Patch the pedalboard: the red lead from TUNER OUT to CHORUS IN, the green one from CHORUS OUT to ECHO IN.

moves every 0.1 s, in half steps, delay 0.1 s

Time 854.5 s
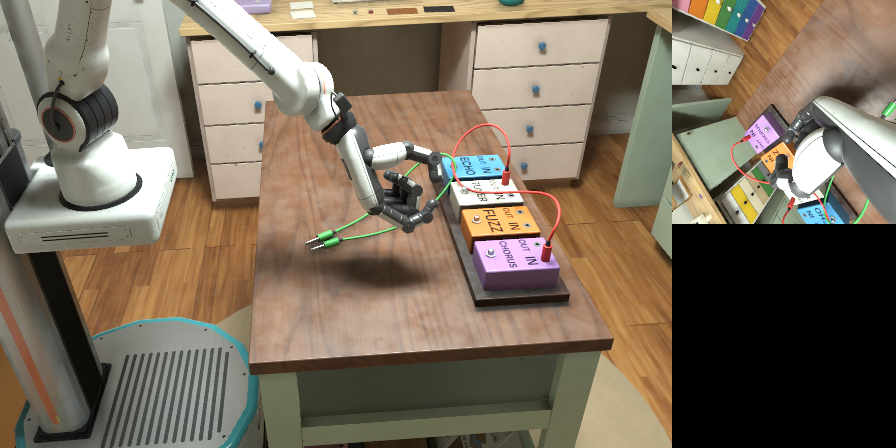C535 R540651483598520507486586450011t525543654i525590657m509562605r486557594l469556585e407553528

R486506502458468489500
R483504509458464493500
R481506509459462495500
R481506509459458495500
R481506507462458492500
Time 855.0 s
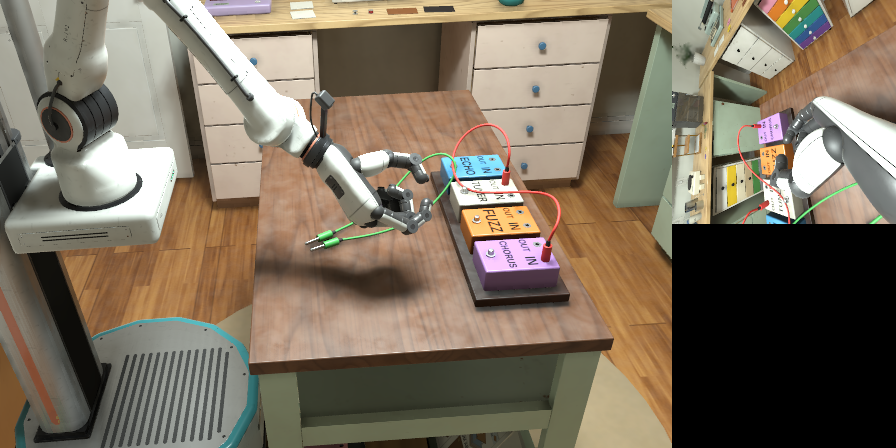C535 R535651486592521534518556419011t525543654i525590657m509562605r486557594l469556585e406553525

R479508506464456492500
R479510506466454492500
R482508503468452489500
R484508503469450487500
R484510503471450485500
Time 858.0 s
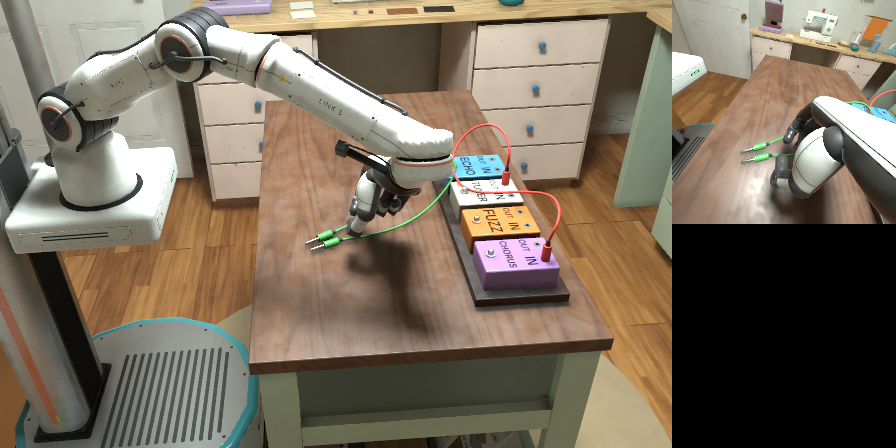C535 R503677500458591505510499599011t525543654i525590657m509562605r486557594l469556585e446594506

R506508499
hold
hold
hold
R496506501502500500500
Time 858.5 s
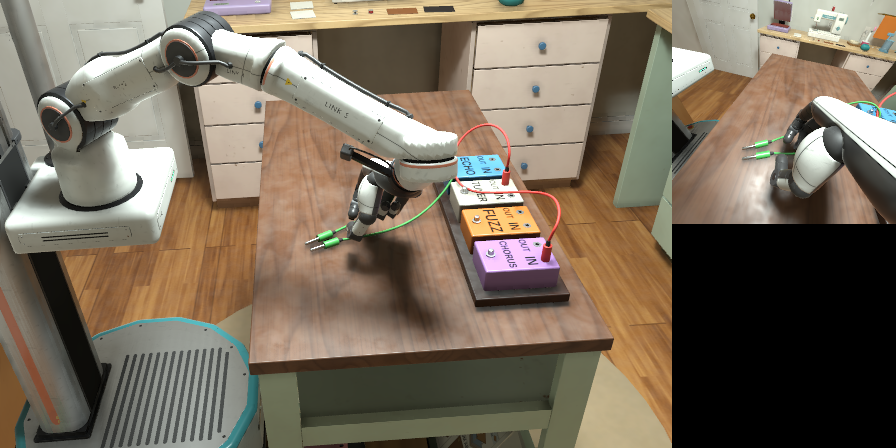C535 R503678499458591504508500600011t525543654i525590657m509562605r486557594l469556585e446594506

R486512502504500499500
R478522502508498499500
R476530502510496500500
R484536501510496500500
R494536499
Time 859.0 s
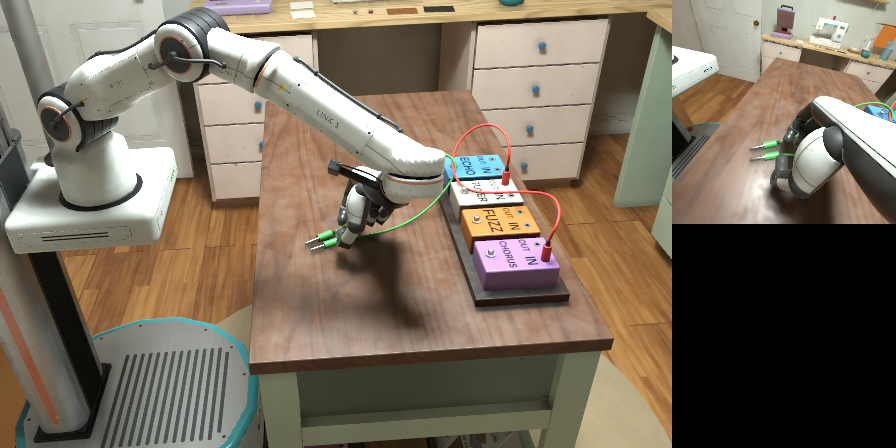C535 R497684500458590509506493600011t525543654i525590657m509562605r486557594l469556585e445593504

R502528498
R504522499
R504518499
R506514499
R508508497
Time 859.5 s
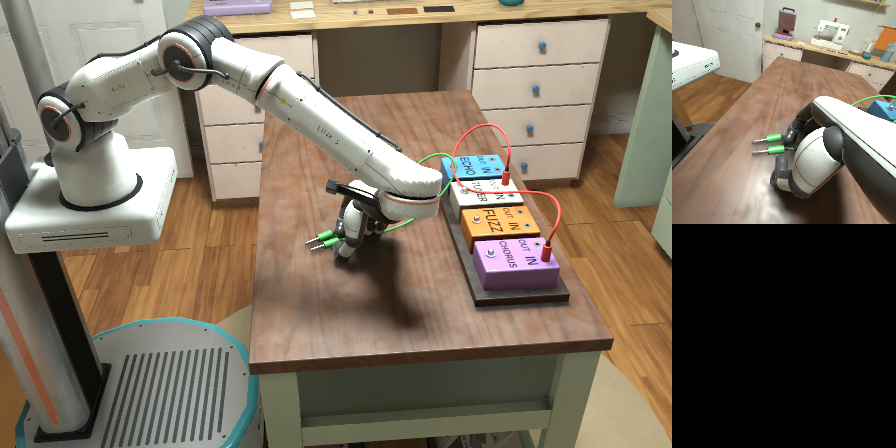C535 R496690500458590509506492600011t525544654i525590657m509562605r486557594l469556585e446596504

R508504490
R512502486500498500500
R515502481500494500500
R517504479500492500500
R520504476498488500500
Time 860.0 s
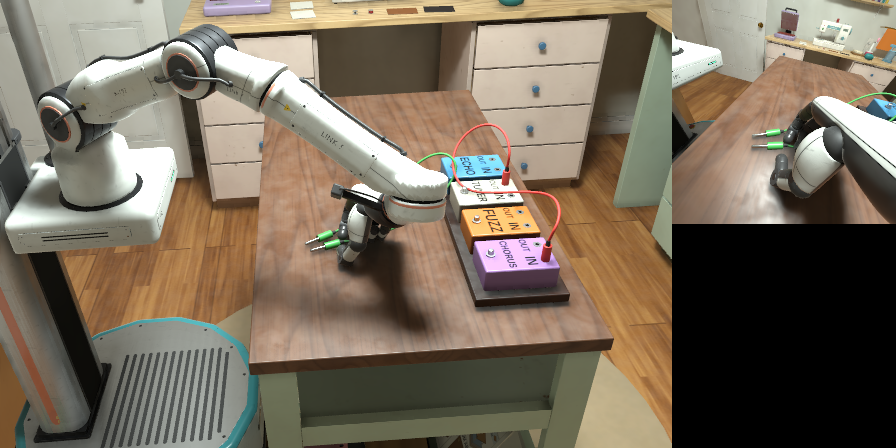C535 R499690496458591507501492600011t525544654i525590657m509562605r486557594l469556585e448600502

R524504474496482501500
R526502475492478501500
R526502475492476499500
R525502479492474499500
R519500491494472499500
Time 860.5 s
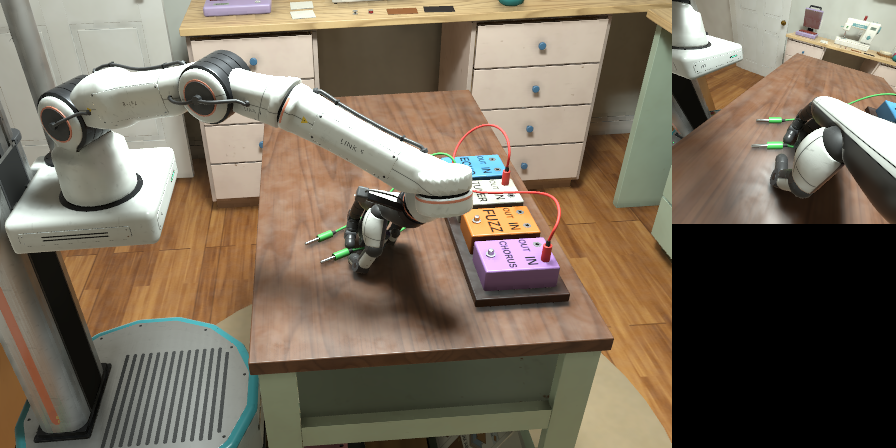C535 R503690489459591495482498598011t525544654i525590657m509562605r486557594l469556585e453612503

R511500502494472501500
R501502506496476501500
R495502505498480500500
R494500501500484500500
R498500498500488502500
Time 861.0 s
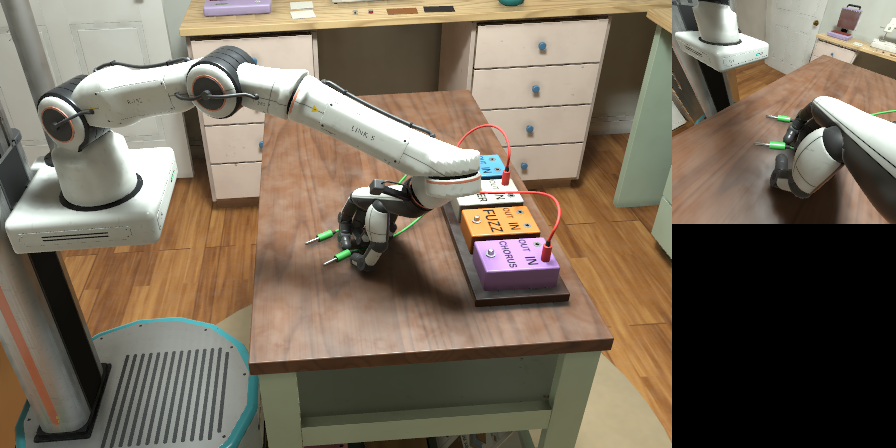C535 R501690490462591484462500592011t525544654i525590657m509562605r486557594l469556585e454609508

R502502498
hold
hold
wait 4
R508500499
hold
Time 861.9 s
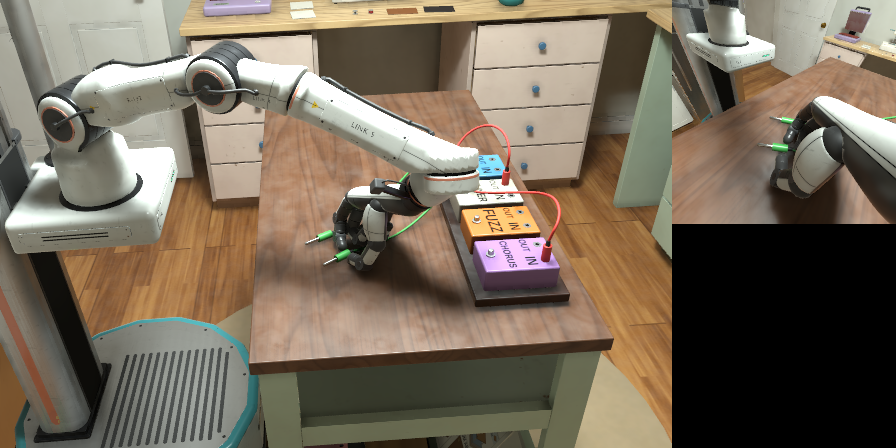C535 R500690490462591483460500591011t525544654i525590657m509562605r486557594l469556585e454608509

hold
R508502499
hold
R508502499500498500500
R506502501500488500500
R503502506500478500500
R503502506500474500500
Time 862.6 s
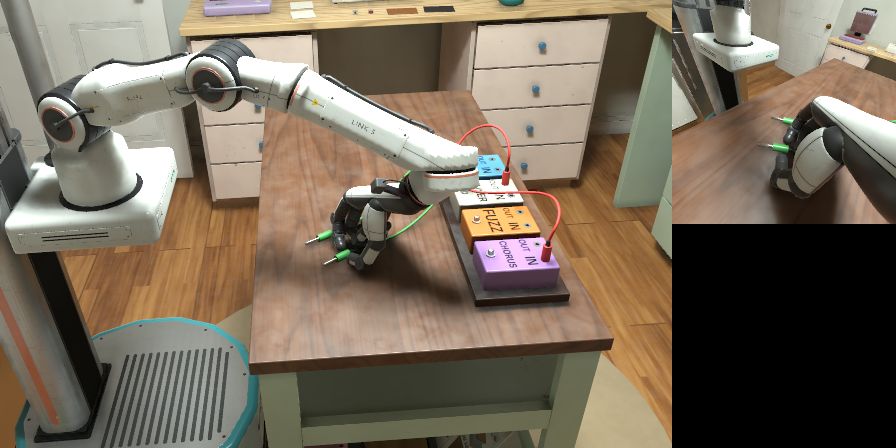C535 R499690490464591480452500588011t525544654i525590657m509562605r486557594l469556585e454606510

R501504506500474502500
R503506504500482502500
R506508501498492500500
R508508499
hold
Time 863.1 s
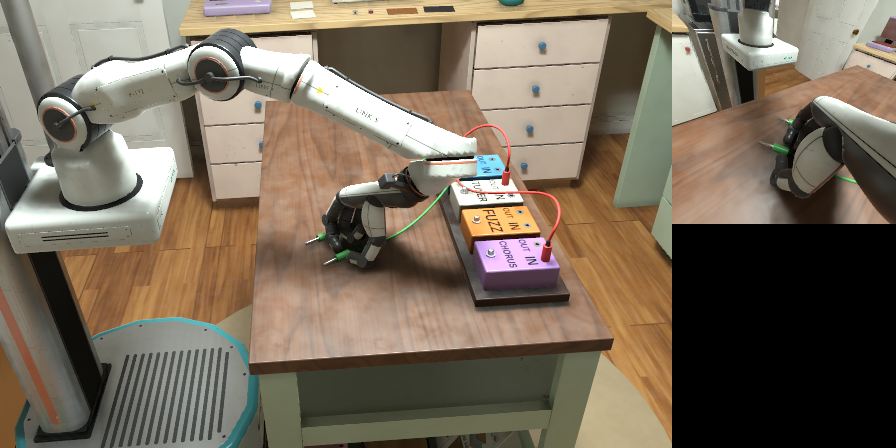C535 R499691490467591474440501580011t525544654i525590656m509562605r486557594l469556585e454604514

R508508499500500502500
hold
hold
Rt499502501i500498501
Rt499504501i500496501
hold
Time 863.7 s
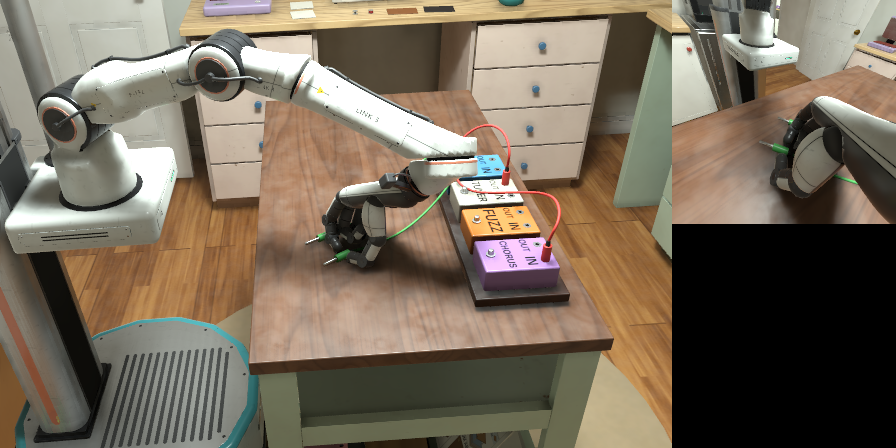C535 R499691490467591474440501580008t525545654i525588656m509562605r486557594l469556585e454605514

Rt499503500i500496500
Rt499502500i500495500
Rt499502500
Rt499503501i500496501
Ri500496501
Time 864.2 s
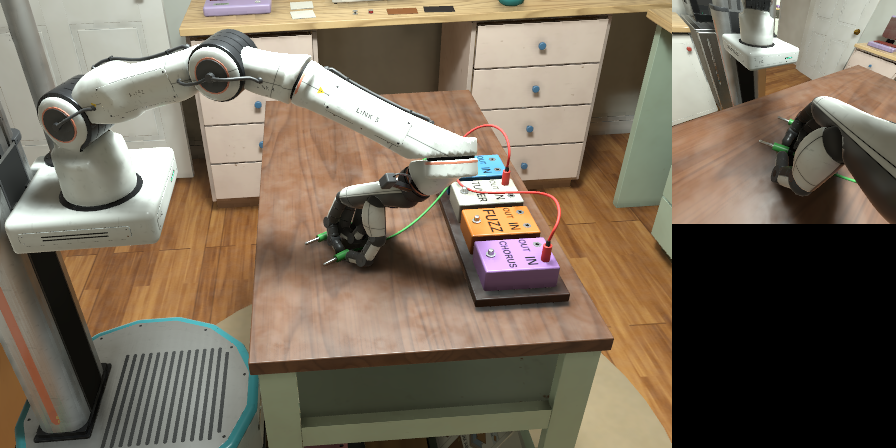C535 R499690490467591474440501580001t525549655i526582657m509562605r486557594l469556585e454605514

Rt499499500i500495500
Rt500501499i501498499m500500499r500500499l501500499
R506508499t500506497i501495497m500500496r500500496l501500496
Rt500509496i501493496m500500495
Rm500500495r500500496l501501496
Rt500509497i501492496m500500495r500500496l501501496
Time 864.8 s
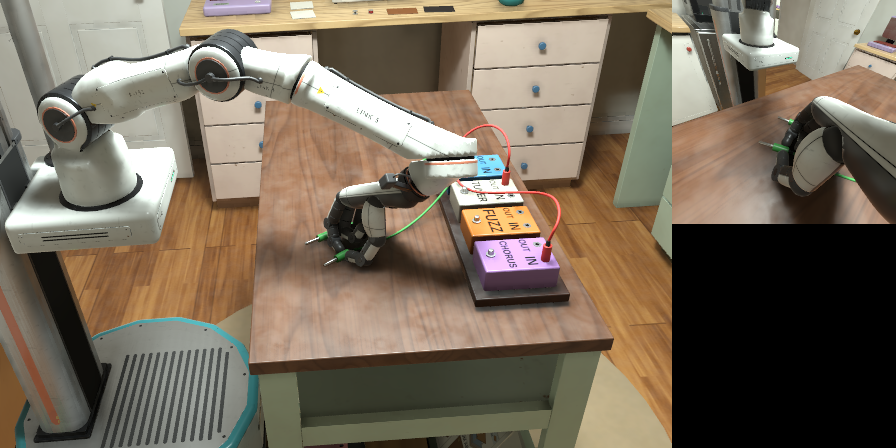C535 R499691490467591474440501580000t525550653i526580656m509562600r486557590l470556581e454605514

Rm500500496r500500496
Rm500500496r500501496l500501497
Rm500500496r500501496l500501497
Rm500500496r500501496l500501497
Rm500500496r500501496l500501497
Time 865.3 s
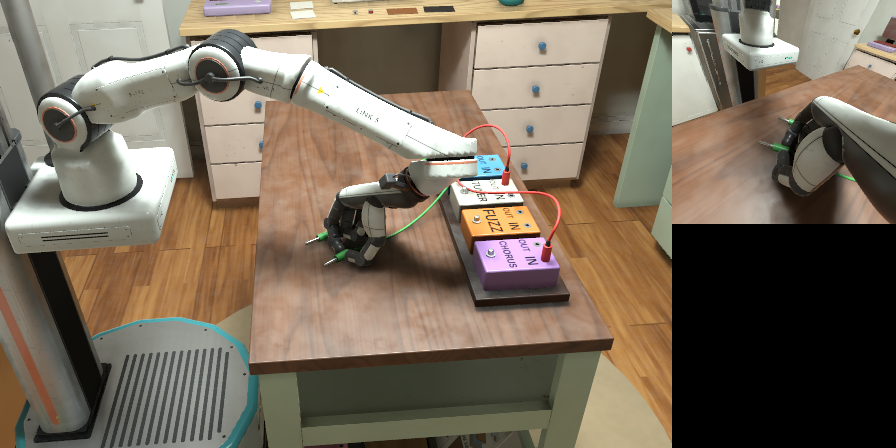C535 R499691490467591474440501580000t525551653i526580656m509562593r486558583l470558575e454605514

Rt501511496i502490495m500501497
R508498501t502518492i503483491m500502498r499502499
R508488501t502521490i504481489r499502499
R510470498t503519491i504481490m500501499r499502499l500501499
R512452498502502498500t502515493i503485492m500501498r500502498l500501498
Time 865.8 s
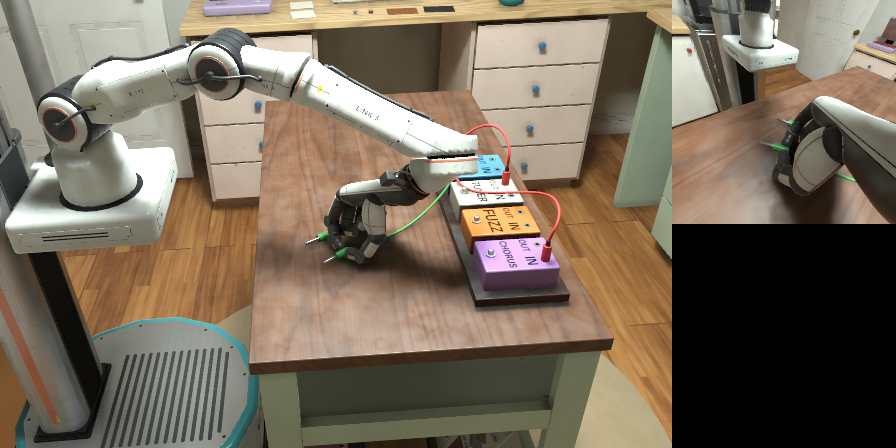C535 R499688490467591474440501580000t525552654i526580656m509564590r486560581l469559573e454604514

R513432496508508488500t501510496i502489495m500501497r500501497
R513420494514514477500t501512495i502488494m500500499r500501498
R517416491519518468500t502515493i503485492
R523416490520522462500t502517492i503483491m500500501r499501500l500500501
R533418490519522458500t503519490i504481489
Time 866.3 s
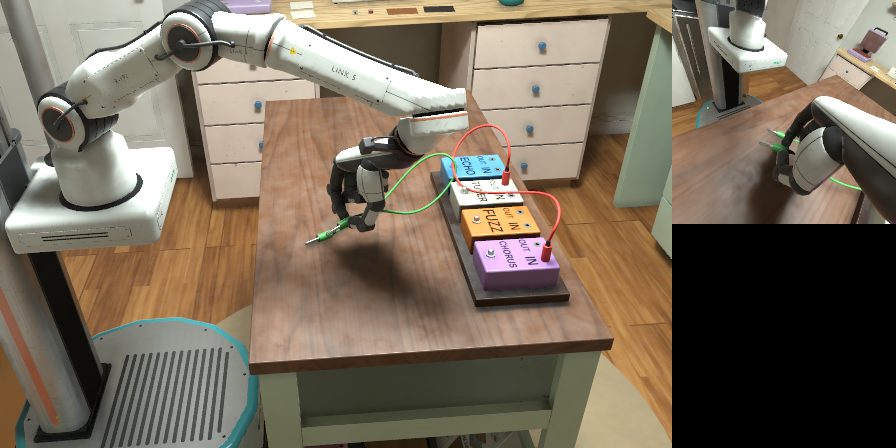C535 R503666490487599489451503587000t525551654i526580656m509564588r486561579l469560571e443586510

R539422491517520455500i504482490
R549424490514518451500t502517492i503484491l501500500
R555432489512516451500
R567440488508516450500t503519490i504482489
R577448489505516448500t503521489i504480488
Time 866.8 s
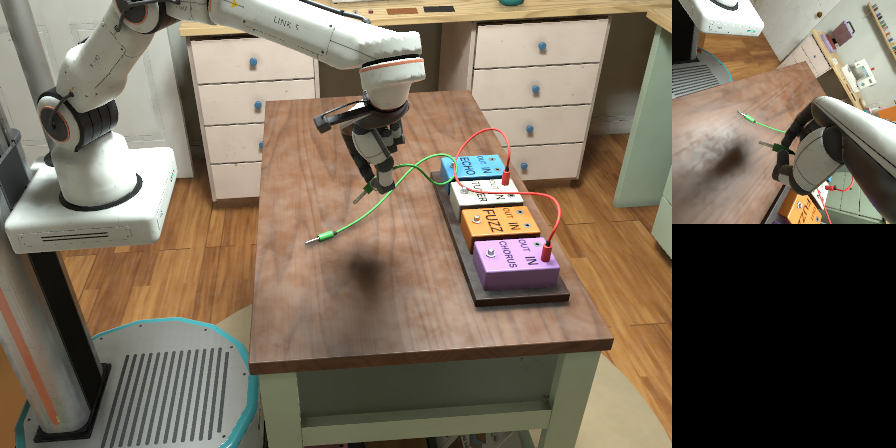C535 R518646488530595499470510595000t525552654i526580656m509564588r485562579l469560572e429571509

R583458488504516451500
R587470487504518453500t503522489i504479488
R591480486506518452500
R593490486508520452500
R593502486510524452500
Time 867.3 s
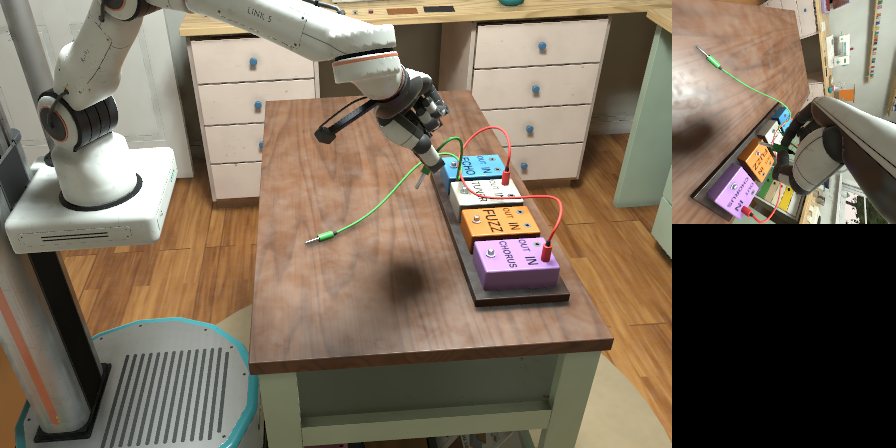C535 R546637484570571495494513599000t525552654i527579656m509564588r485562579l469560572e425568509

R595512486512528453500
R595524486511530458500
R593534486508534462500
R591544486504536467500
R587552485503534473500
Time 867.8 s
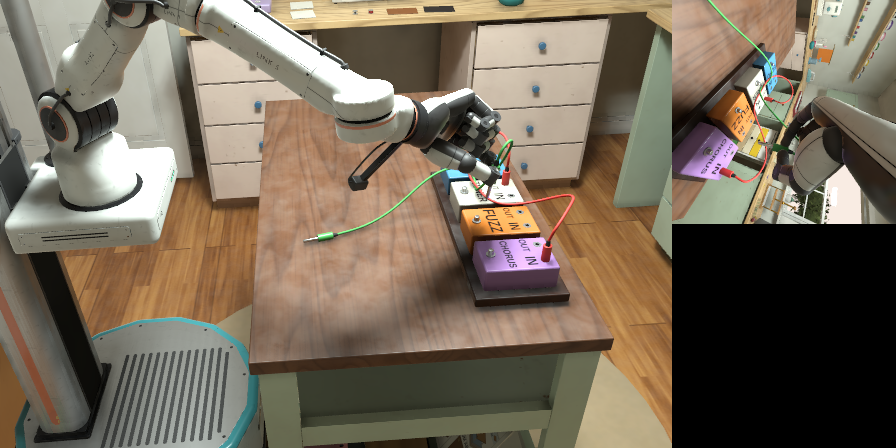C535 R569641479585548478523502597000t525552654i527579656m509564588r485562579l469560572e429572508

R578560484501532480500t504523488
R567562486498528486500
R549550490497518492500
R533536492499508496500
R521522494
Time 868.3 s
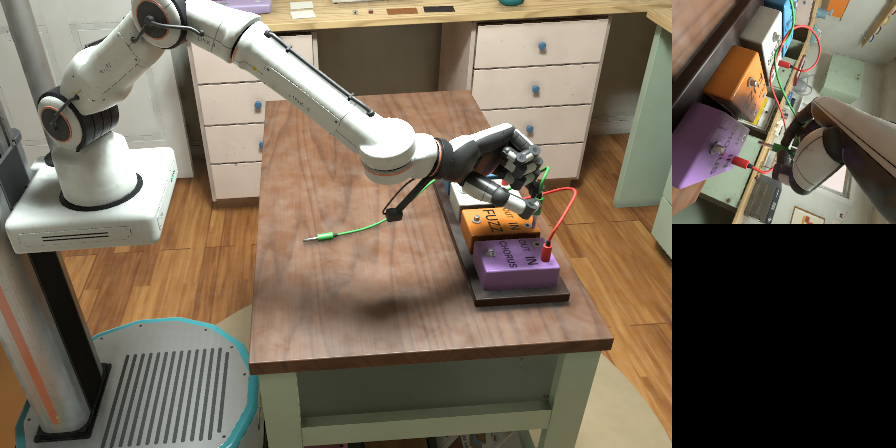C535 R584653474583539461543499590000t525552655i527579656m509564588r485562579l469560572e438581509

R514514500
Rt504521489i503481489
Rt503517491i502484491m500500499
Rt503512494i502489494m500501498r500501498l500501499
Rt502510495i502491495m500500499r500501499l500500499
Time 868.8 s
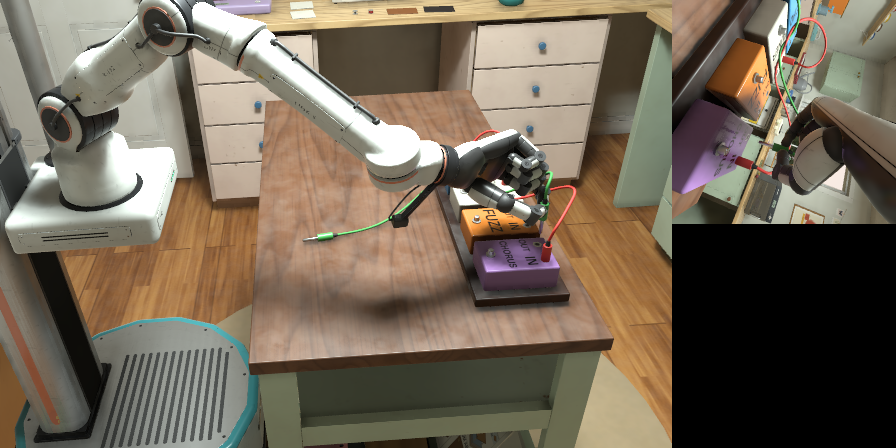C535 R585655474584538461543499590000t525551654i526579656m509565587r485562579l468560571e439582508

Rm500500501l501500500
Rr500500501l501499501
R504504499
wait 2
R506504499
hold
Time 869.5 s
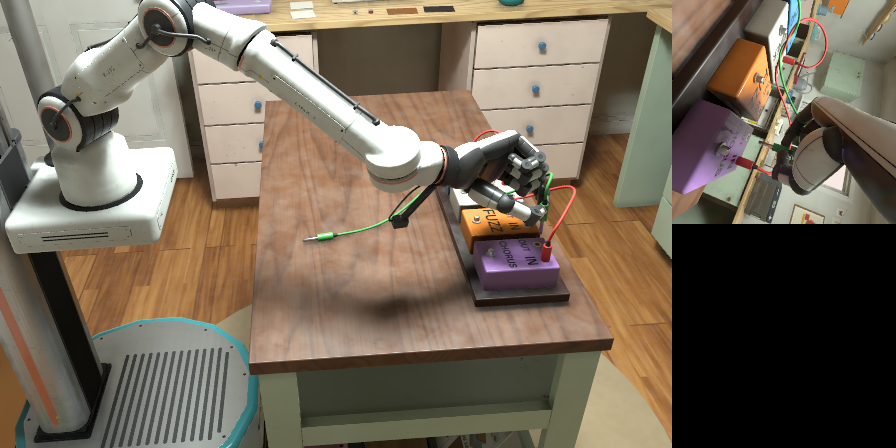C535 R585655474584538461543499590000t526551654i526580657m509565588r486562579l468560572e440583508

R504504499
hold
hold
R502510500502500502500
R500518498506500501500
R502524498506500501500
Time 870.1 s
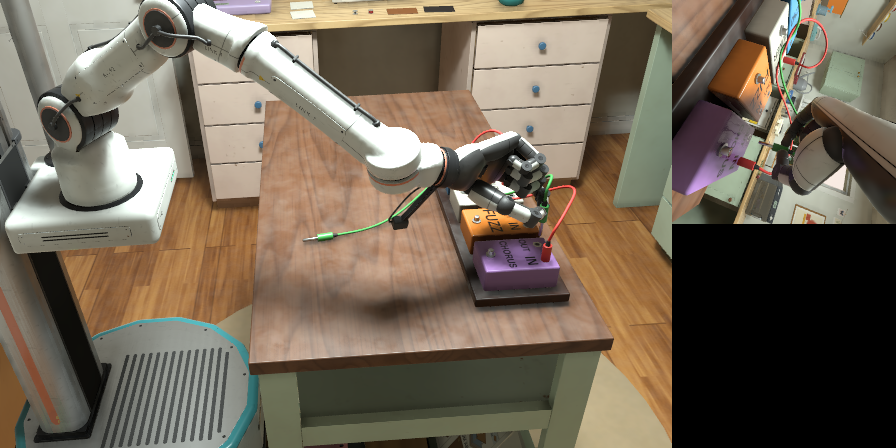C535 R585657473583540462543497590000t526551654i526580657m509565588r486562579l468560572e440583508

R504524497504500499500
R504522499502500500500
R502520500
R502520500
R504520499
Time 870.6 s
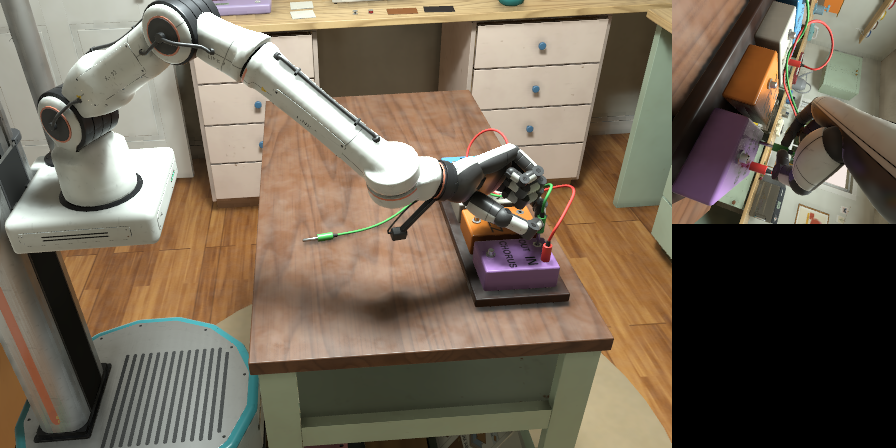C535 R585662473583540463543495590000t526551654i526580657m509565588r486562579l468560572e441586507

R504522499
R504524499
R502524500t503512495i502489494m500499501
R502520500t503514494i502486493
Rt503516493i503484492
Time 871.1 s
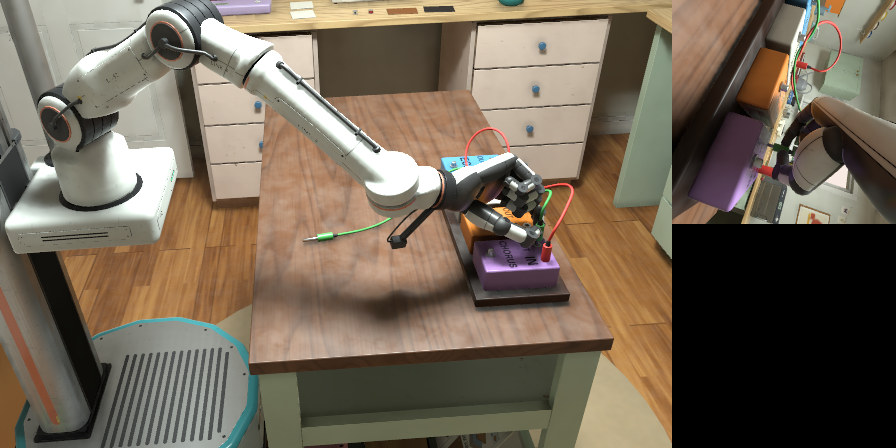C535 R585665473584540463543495590000t525552654i526580656m509564589r486562579l468560572e442587506

R504512499t504518491i504482490
Rt504520490i504481489
Rt504522488i504479487
hold
Rt503517492i503484491
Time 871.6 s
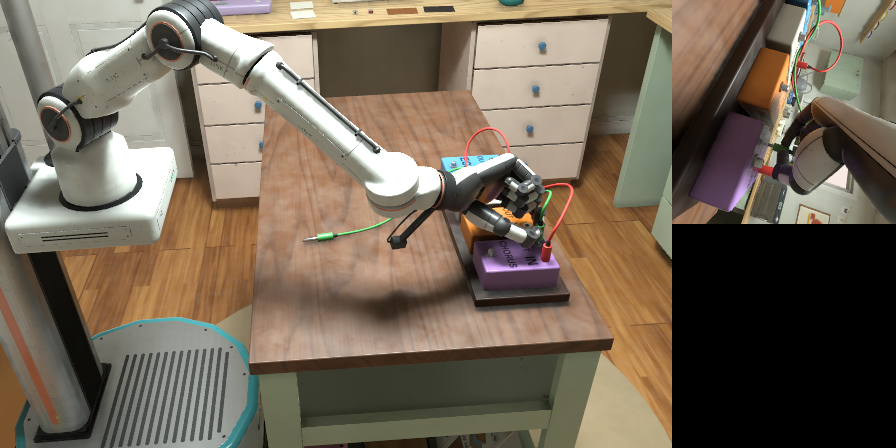C535 R585665473584540463543495590000t526552654i528580656m509564589r486562579l468560572e442588506

R504506499t501506498i500494497
R504500499t500499500i499500500
R504490499t500499500i499501500
R506484499t500498500i499502500
R510480496t500498499
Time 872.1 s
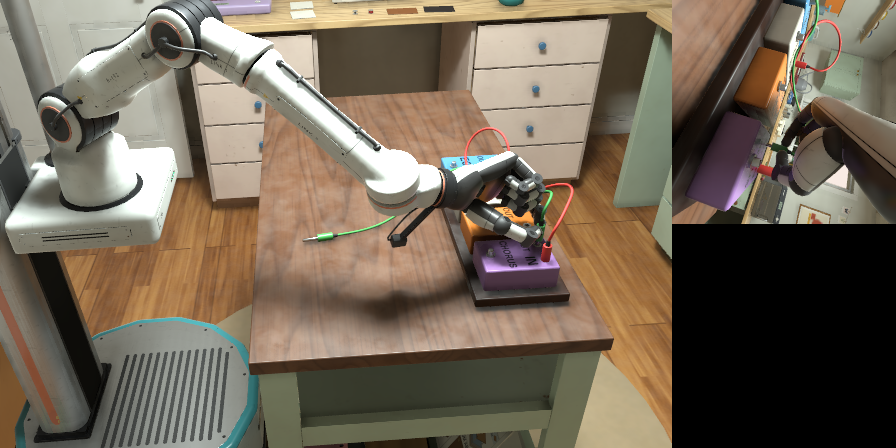C535 R585663473583540462543495590002t525550655i526582657m509564589r486562579l468560572e442587506

R511486496t499496499i499505499m500499502r500499502l500499502
R510490498t499497500m500499508r500500505l502496504
R506496501m500497510r500498506l501499506
Ri500501501m500499510r500497509l502497505
Rm500500507r500497507l501499507
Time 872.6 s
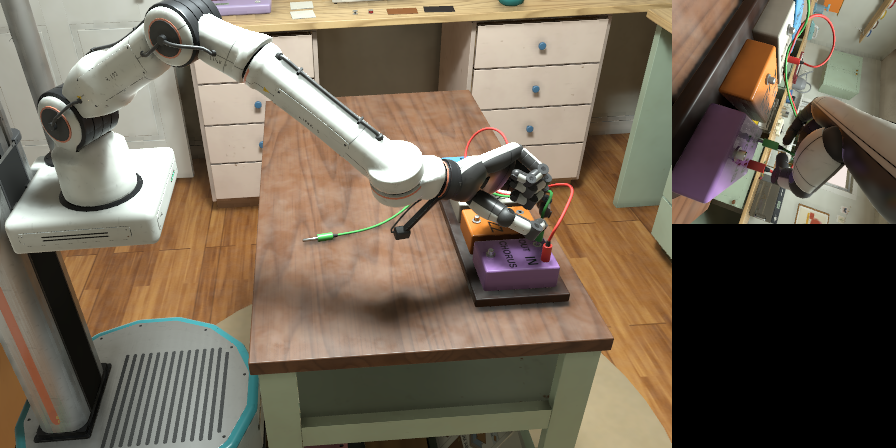C535 R586660473583541462543495590007t524546655i525587656m509561599r486559587l469557578e441586507

R504504499m500501505r500499503l501499506
Rr500500503
Rt500503500i500497499m500500502r500499504l500500502
Rt500505500i500494500r500499503
R504506501
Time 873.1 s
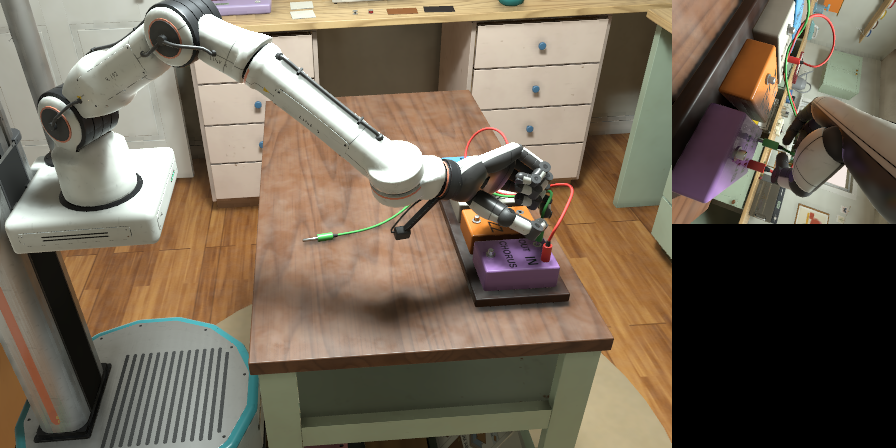C535 R586660473583540462543495590003t524548655i525585657m509561605r486557594l469555584e442586506

Rt500503500i501495500
Rt500502500i501494499
R504506499t500503500i501494500
Rt500503500i500495500
R504512499t500504500i500501500
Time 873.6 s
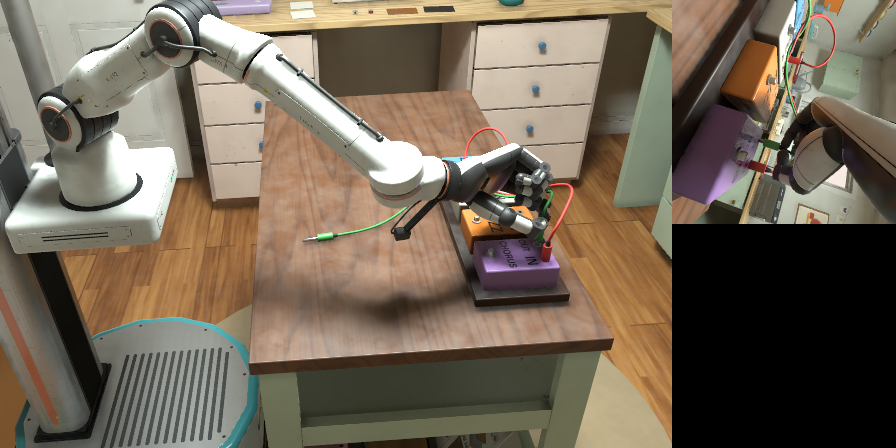C535 R586661473583540462543495590000t524552655i526577657m509561605r486557594l469555584e442587506

R502518500t500505500i500501499
R502524500t501503498i501495497
R504524499t502510494i502486493m500500497r500500497l501501497
R504528499t504518489i504479488m500499495r500500496l501501496
R502534500t504520489i505478487r500500496
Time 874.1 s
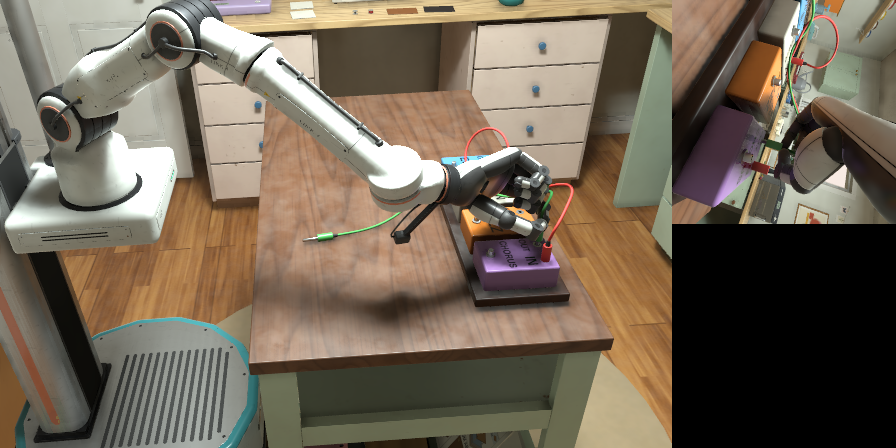C535 R586662473584540463543495590000t523555654i526577656m509561602r486557591l470556582e442588506

R500538500m500500495r500500496l501501496
R500540500500500502500m500500495r500500496
Rm500500496r500501496l501501497
Rm500500496r500501496l500501497
R500520500m500500496r500501496l500501497
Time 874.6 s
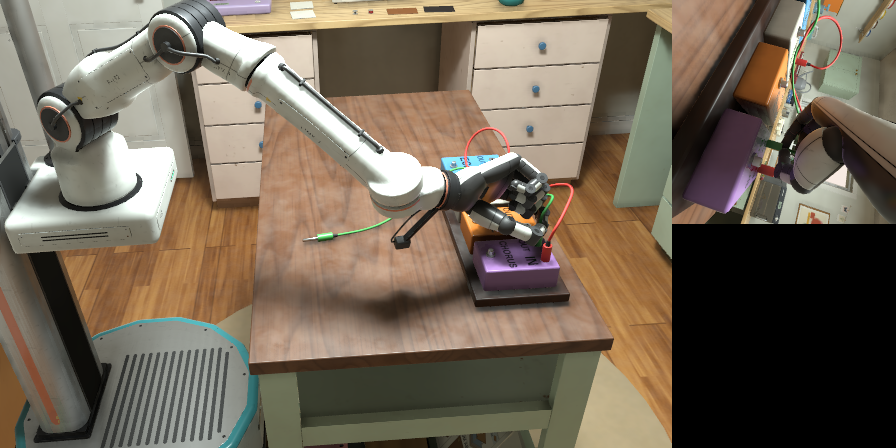C535 R586665473584540463543494590000t523555653i526577656m510561595r486558585l470558576e443589506

R502514500m500500496r500501496l500501497
Rm500501497l500501497
Rm500502498r499502498
hold
Rm500502498r499502498
R502512500r500501499
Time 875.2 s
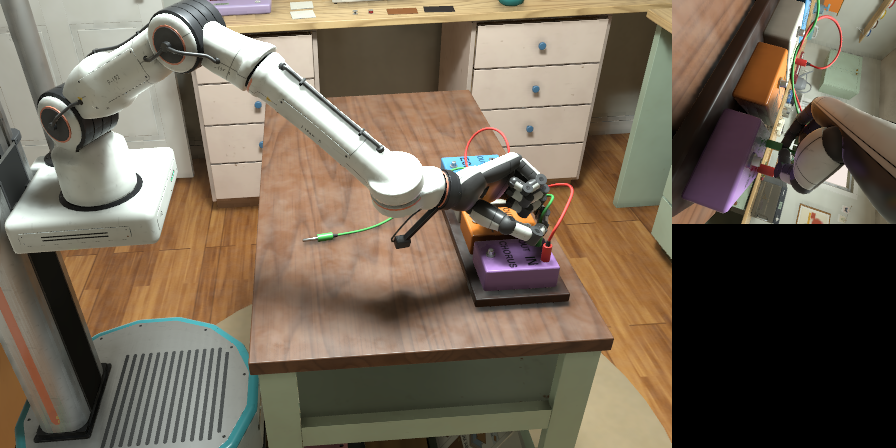C535 R586665473584540463543494590000t524555653i526577656m510564589r486560580l469559572e443589506

R502508500t503512493i503487492m499500503r500500502l501499502
R504502499t501499499i500502498m499498511r500499505l501499505
R502500502t501490502i498512500m499499509r500499508l502496508
Rt500488503i497513501m500499511r500498506l501497509
R498500502t500489501i498511501m500500507r500499503
R494500503t500496500i500503501m500499505r500500503l500500504
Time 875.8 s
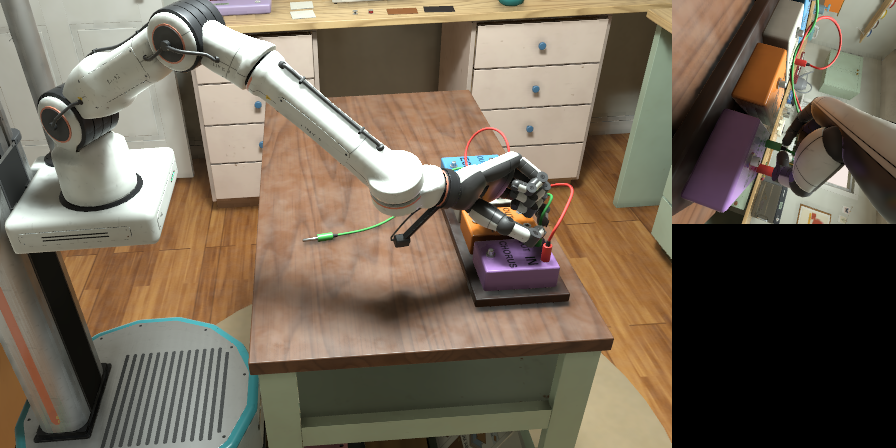C535 R586664473583541463543495590009t525545655i525589656m509562602r486558588l470555582e442588506

R485496509t500500499m500500502r500500503
R476492512i500499500r500500503
R462482517500498502500r500500502
R453474520503496504500r500499502
R443468524504488510500
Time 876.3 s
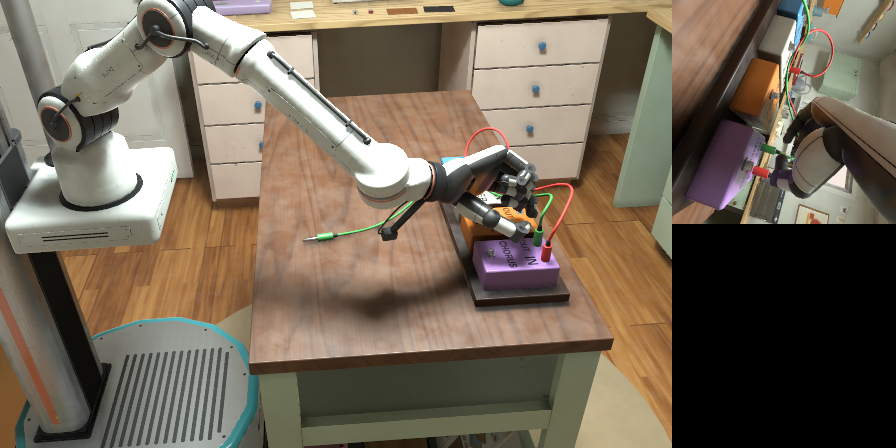C535 R578660476584541463542495591012t524543654i525590657m509562605r486558592l470555585e436578509

R435466523507480515500
R433466524508474521500
R429470524507472527500
R431478524504474534500
R429484524503474538500
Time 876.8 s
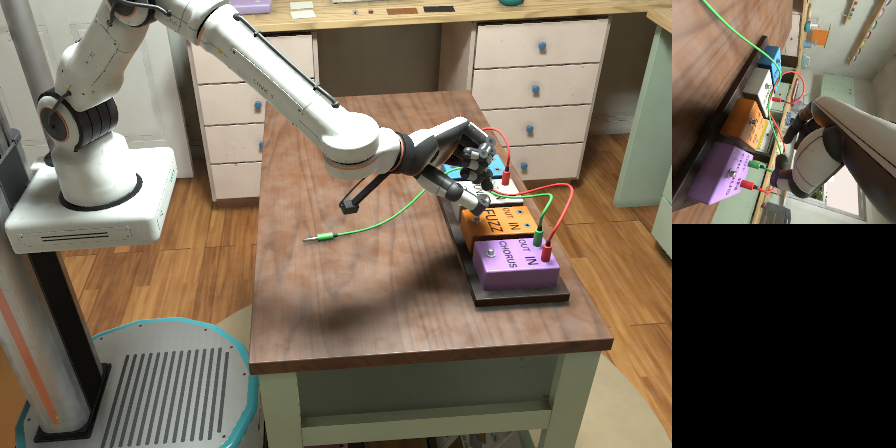C535 R559652484581556482524496597012t524543654i525590657m509562605r486557593l470555585e425568509

R429490524503476540500
R427496525501478542500
R425500525502478544500
R424506527504480548500
R426514527509484549500
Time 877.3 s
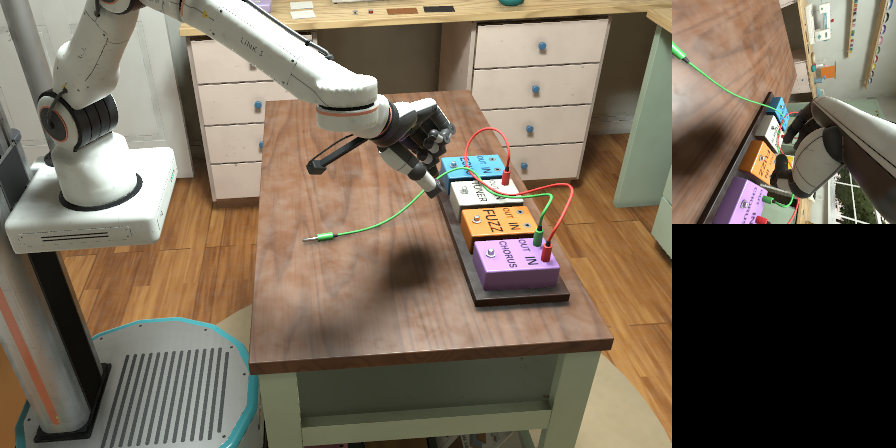C535 R537650492559581498504499600012t524543654i525590657m509562605r486557593l470555585e423566511

R426520529509484551500
R432526528507486552500
R438532527505488552500
R443538524501488555500
R447546523497486555500
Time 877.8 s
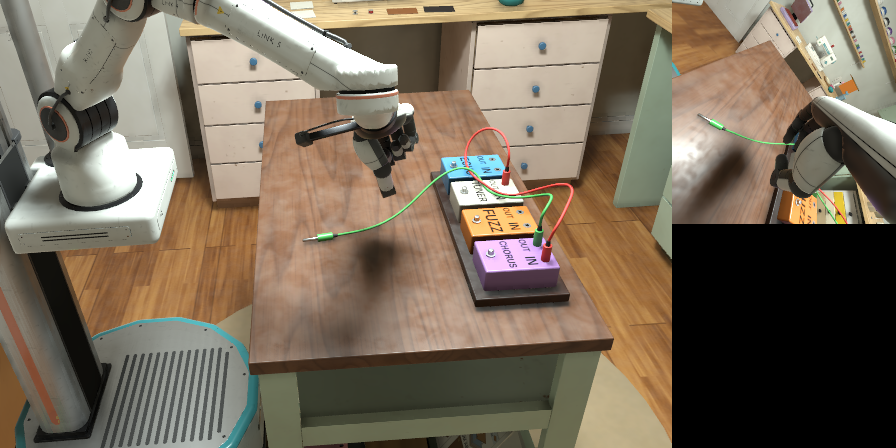C535 R513658501512599509492492599012t524543654i525590657m509562606r486557593l470555585e430571510

R455552522491486554500
R463558521487486553500
R473562519486488547500
R482562513487490541500
R492554510487490531500
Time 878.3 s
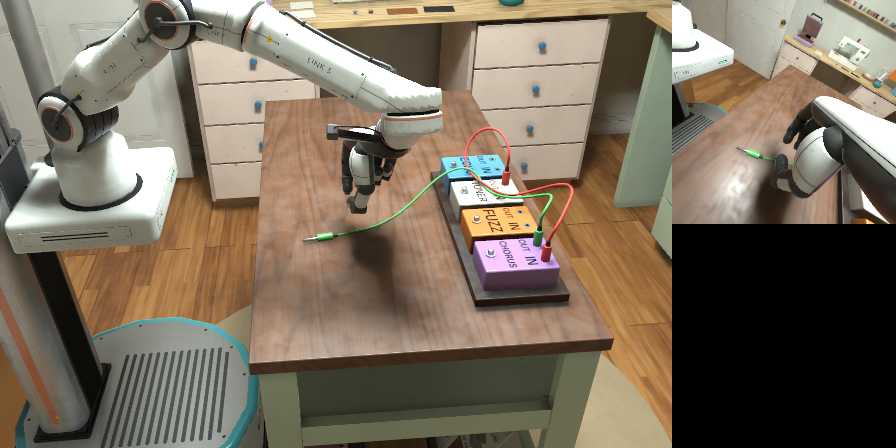C535 R501671505472596499484496599012t524543654i525590657m509562606r486557593l470555585e443586512

R499544506490492522500
R503528504494496511500
R504516499
R506508499
hold
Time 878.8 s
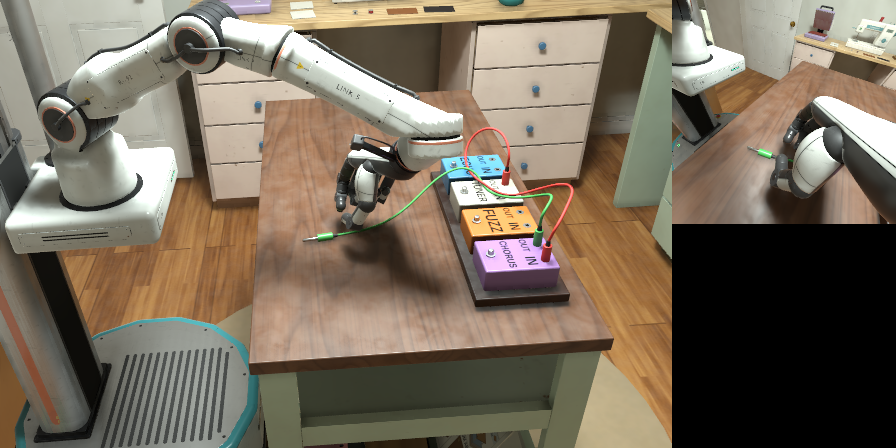C535 R498678506459591491480500598012t524543654i525590657m509562606r486557593l470555585e448592513

hold
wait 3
R506500499
hold
hold
hold
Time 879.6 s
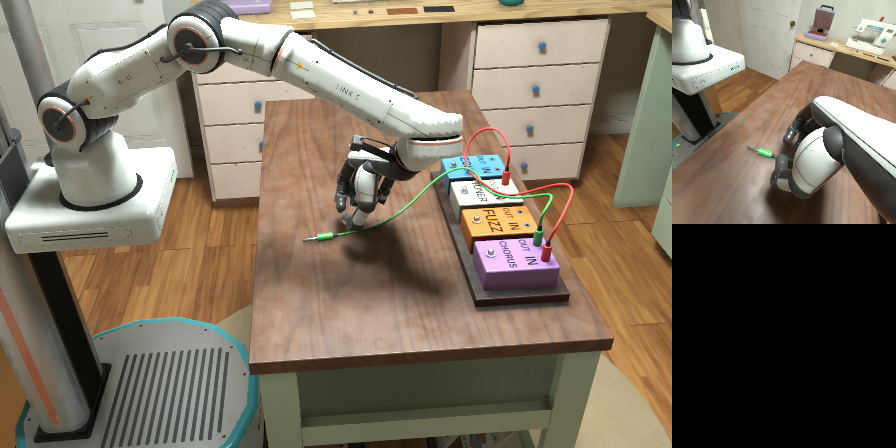C535 R499678506459591492480500598012t524543654i525590657m509562606r486557593l470555585e448592513

R494506499
R480512499500500502500
R469524499
R467534498500498500500
R479538497
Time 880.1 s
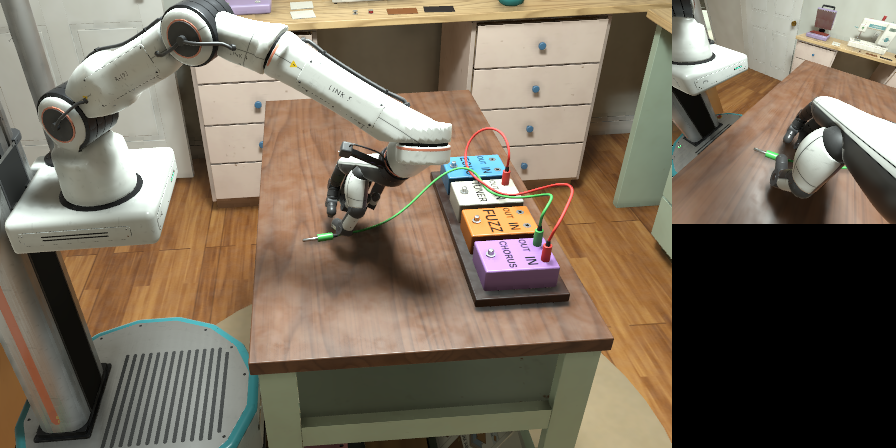C535 R492683506459591491479500598012t524543654i525590657m509562606r486557593l470555585e445588513

R494536499
R502532500
R506524499
R506518499
R504514499
